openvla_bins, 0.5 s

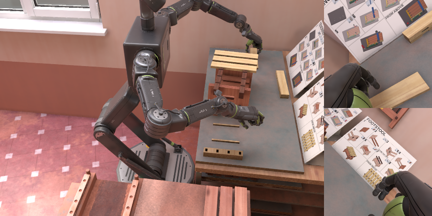R 397 72 1476, 38 67 63, 92 -37 -16, 35, tips 15 22 124, 24 72 125, 7 72 125, -10 40 66, -22 39 59. L 567 -344 2070, 3 76 65, -99 -4 10, 35, tips 12 -10 124, 14 -75 125, 6 -45 62, -10 -43 55, -22 -42 51. Base. Camera 1972, -4 -76 -65

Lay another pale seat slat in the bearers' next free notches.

128 128 128 128 128 128 93 128 128 128 128 128 128 128 128 128 128 128 128 128 128 128 136 129 145 126 138 135 94 128 128 128 128 128 128 128 128 128 128 128 128 128 128 128 128 128 128
